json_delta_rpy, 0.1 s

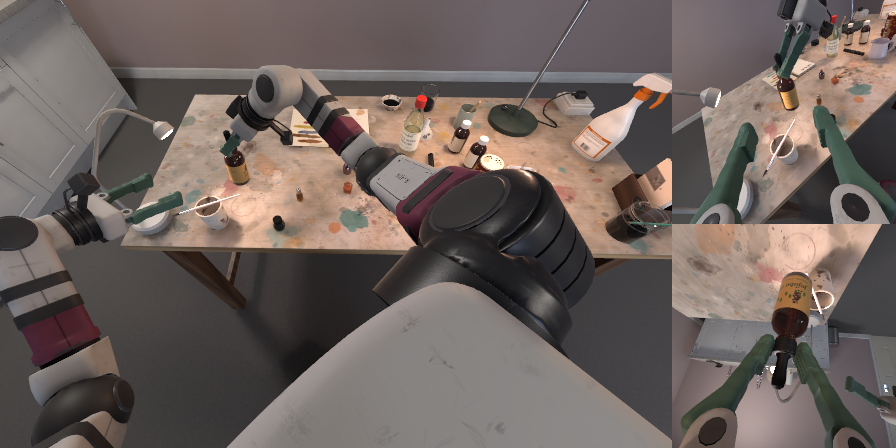R 622 -212 241, 55 39 -74, -50 86 7, 26. L 582 -31 259, 25 -90 -37, -97 -26 -3, 70. Camera 100 -48 674, 38 -37 -85, -69 -72 0

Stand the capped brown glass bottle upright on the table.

{"right": {"position": {"x": 1.8, "y": -17.2, "z": -12.5}, "rotation": {"roll": -0.7, "pitch": 0.4, "yaw": -1.4}, "grip": 0.13}, "left": {"position": {"x": -0.8, "y": 0.5, "z": -0.2}}}
